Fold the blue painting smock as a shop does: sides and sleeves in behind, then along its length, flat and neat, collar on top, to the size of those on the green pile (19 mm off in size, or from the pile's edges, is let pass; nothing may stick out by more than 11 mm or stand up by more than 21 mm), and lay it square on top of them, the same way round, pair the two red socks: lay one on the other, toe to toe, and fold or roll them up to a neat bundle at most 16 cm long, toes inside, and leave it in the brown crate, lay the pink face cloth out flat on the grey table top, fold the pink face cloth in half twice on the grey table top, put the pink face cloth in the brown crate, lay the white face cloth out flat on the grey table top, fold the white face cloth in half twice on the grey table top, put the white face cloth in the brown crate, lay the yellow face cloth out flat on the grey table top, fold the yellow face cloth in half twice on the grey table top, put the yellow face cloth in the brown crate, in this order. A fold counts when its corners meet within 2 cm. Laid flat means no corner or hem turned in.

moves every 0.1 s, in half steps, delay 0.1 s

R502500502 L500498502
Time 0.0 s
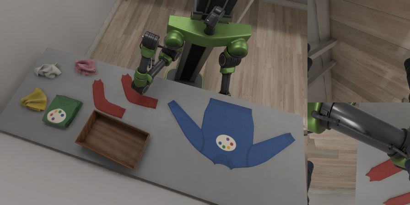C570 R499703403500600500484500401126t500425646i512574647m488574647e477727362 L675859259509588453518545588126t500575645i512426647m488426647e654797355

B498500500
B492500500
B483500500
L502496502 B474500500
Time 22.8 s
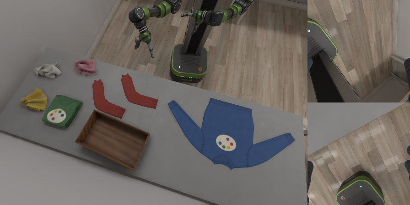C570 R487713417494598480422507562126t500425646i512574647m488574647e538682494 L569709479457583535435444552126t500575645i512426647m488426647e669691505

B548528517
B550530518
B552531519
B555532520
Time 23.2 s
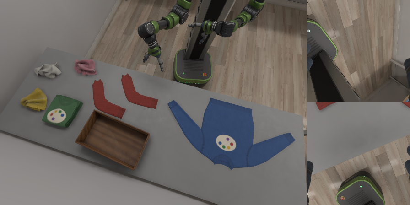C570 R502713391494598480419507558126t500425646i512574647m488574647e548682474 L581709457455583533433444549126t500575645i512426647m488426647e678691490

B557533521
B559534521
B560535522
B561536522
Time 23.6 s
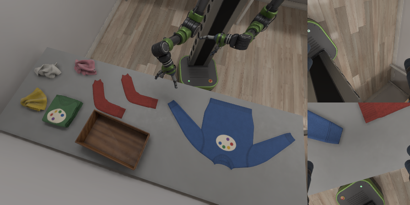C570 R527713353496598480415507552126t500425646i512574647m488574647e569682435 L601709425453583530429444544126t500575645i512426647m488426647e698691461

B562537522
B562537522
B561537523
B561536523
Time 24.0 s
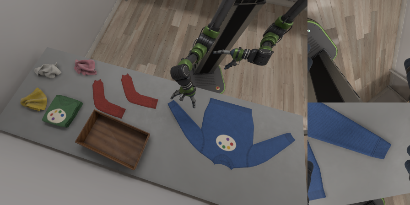C570 R550713323497598480412507547126t500425646i512574647m488574647e585682411 L620709399451583527427444540126t500575645i512426647m488426647e712691444

B561536522
B560535521
B558534521
B557533521
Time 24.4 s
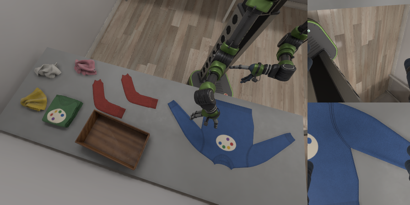C570 R578713290498598480409507541126t500425646i512574647m488574647e607682380 L643709371449583523424444535126t500575645i512426647m488426647e732691422

B555533520
B553531519
B550529518
B547528517
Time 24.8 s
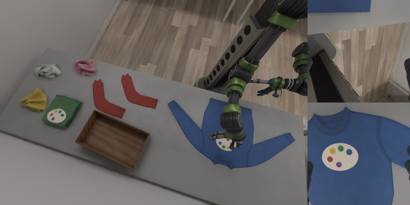C570 R609713259500598480407507535126t500425646i512574647m488574647e634682348 L668709344448583520422444529126t500575645i512426647m488426647e755691399

B544526516
B541524515
B538522514
B534519512
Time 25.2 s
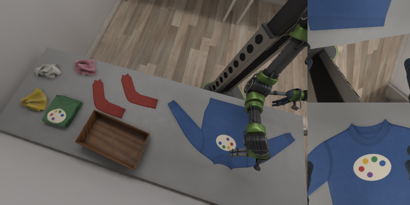C570 R630713241501598480405507531126t500425646i512574647m488574647e648682334 L685709328447583518421444526126t500575645i512426647m488426647e767691389

B530517511
B525515509
B521512508
B517510506
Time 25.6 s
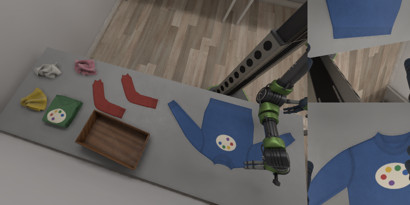C570 R646713227501598480404507528126t500425646i512574647m488574647e661682321 L699709316446583516420444523126t500575645i512426647m488426647e779691380

B513507505
B508505503
B504502501
hold
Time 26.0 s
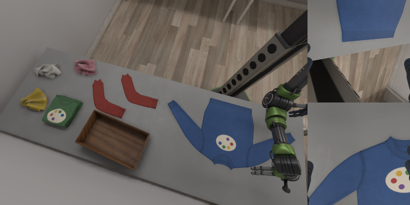C570 R654713221502598480404507526126t500425646i512574647m488574647e667682315 L705709311446583515420444522126t500575645i512426647m488426647e784691376

hold
hold
hold
hold
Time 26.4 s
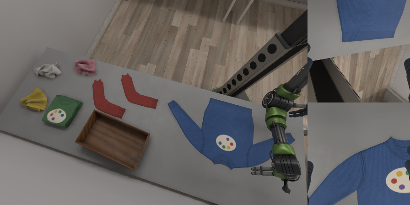C570 R653713221502598479404507526126t500425646i512574647m488574647e667682315 L704709311446583515420444522126t500575645i512426647m488426647e784691376

R499506504502500500500t500507500i500494500m500494500 L493508507498500498500t500493500i500507500m500507500
R495514507t500512500i500488500m500488500 L483516513497500493500t500488500i500512500m500512500
R490518510504500501500t500512500 L477522516497500491500t500488500i500512500m500512500
R490520510t500511499i500489499m500489499 L475524516497500491500t500489500i500511500m500511500
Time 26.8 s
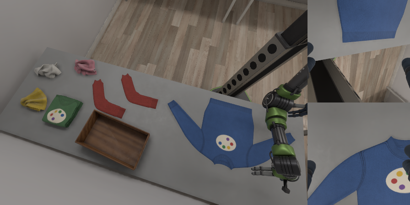C570 R653715222502598481404507526115t500433646i512565647m488565647e667682315 L703711312448584514419446522115t500567646i512435647m488435647e783691376

R490520508504500501500t500511500i500489500m500489500 L475524516497502491500t500489500i500511500m500511500
R490522508504502501500t500511500i500489500m500489500 L475524516497502491500t500489500i500511500m500511500
R491520507504502501500t500512500i500488500m500488500 L477524516495500491500t500489500i500511500m500511500
R490520508504502501500t500511500i500488500m500488500 L477524516495500491500t500489500i500511500m500511500
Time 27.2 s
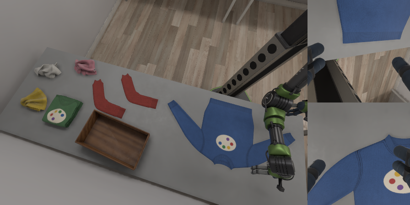C570 R651718223501599483404506527092t500445646i512554647m488554647e667682315 L699715314453587514416451524092t500555646i512446647m488446647e782691376

R492520509504500501500t500511500i500488500m500488500 L477524516497500491500t500489500i500511500m500511500
R492520509504500501500t500511500i500489500m500489500 L475524516498500489500t500489500i500511500m500511500
R490520508504500501500t500507500i500495500m500495500 L475524516498500489500t500497500i500502500m500502500
R490520508504500501500t500502500i500498500m500498500 L475524516495500491500t500488498i500509499m500509499
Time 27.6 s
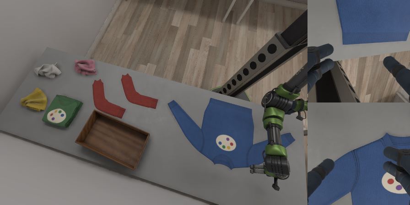C570 R650722224501599486404505527066t500458646i512541647m488541647e666682315 L694720316458590512413456524067t500542646i512459647m488459647e781691376

R490520508504500501500t500505499i500496499m500496499 L477524516495500491500t500498500i500502500m500502500
R492520509504500501500t500514497i500489498m500489498 L477524516497502491500t500488498i500510499m500510499
R492520509504500501500t500504500i500497500m500497500 L477524516497502491500t500502500i500501500m500501500
R492520509504502501500t500498501i500501501m500501501 L475524514497500491500
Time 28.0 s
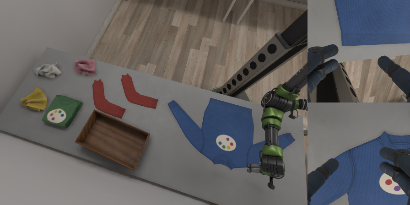C570 R648726225501599488404504527053t500465645i512535646m488535646e666682315 L690725319464593511411462526054t500535645i512464647m488464647e780691375

R490520508504502501500i500504501m500504501 L475524516497500491500i500497500m500497500
R490520508504500501500 L475524516495500491500
R494522509504500501500t500498500 L477526518496500489500
R496524510504500501500 L479526517496500487500
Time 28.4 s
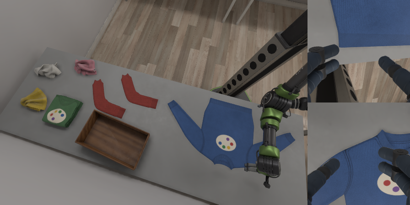C570 R646731226501600491404503528055t500464646i512536647m488536647e665682315 L685730321470595509409469527056t500537645i512464646m488464646e777690374

R498526512504500501500 L481526517494500485500
R496526511504500501500 L481528517494500485500
R498524512504500501500 L480528519494500485500
R498524512504500501500 L479528517494500485500
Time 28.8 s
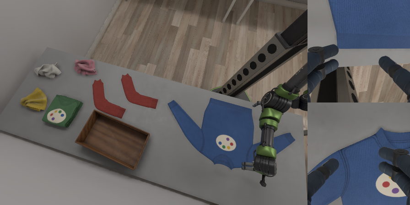C570 R645735228500600493404502528056t500463646i512536647m488536647e665682315 L681734324478597507407477527056t500537645i512464646m488464646e774690373

R498524510504500501500 L479528517494500485500
R498526512504500501500 L481528517494500485500
R498524510504500501500 L480528519494500485500
R498526512504500501500 L479528519494500485500
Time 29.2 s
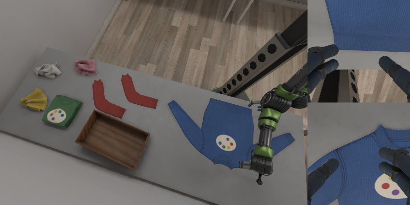C570 R644740229500600496404501528056t500463646i512536647m488536647e665681315 L678740326488599504405487528056t500537645i512464646m488464646e770689372

R496524510504500501500 L480528519494500485500
R498524512504500501500 L481526517494500485500
R499514508504500501500 L488516512
L495508507499500496500
